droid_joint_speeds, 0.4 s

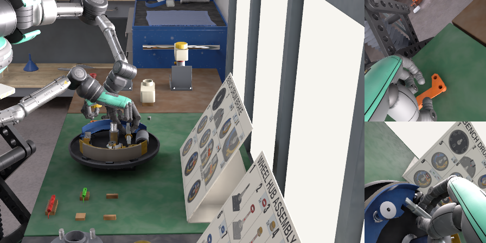R joints 53 7 -70 95 5 -71 44, 499 145 97, 30 0 -95, 82 51 26, 9, tips 15 35 124, 23 59 125, 6 60 125, -10 42 56, -22 42 51. L joints 88 74 -111 111 109 -84 -126, 283 296 23, 1 0 -100, 93 38 1, 14, tips 17 -26 106, 18 -67 107, 7 -44 74, -10 -40 66, -21 -39 59. Torso joints 272. Base. Camera 1338 -1214 800, -40 83 -39, 90 44 2

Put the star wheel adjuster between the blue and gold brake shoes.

[-0.01, 0.00, -0.01, -0.01, -0.02, 0.02, 0.01, 1.00, 0.000, 0.000, 0.000, 0.000, 0.000, 0.000, 0.000, 0.000, 0.000, 0.000, 0.000, 0.000, 0.000, 0.000, 0.000, 0.00, 0.00, 0.00, 0.00, 0.00, 0.00, 0.00, 0.85, 0.000, 0.000, 0.000, 0.000, 0.000, 0.000, 0.000, 0.000, 0.000, 0.000, 0.000, 0.000, 0.000, 0.000, 0.000, 0.000, 0.000, 0.000, 0.000]
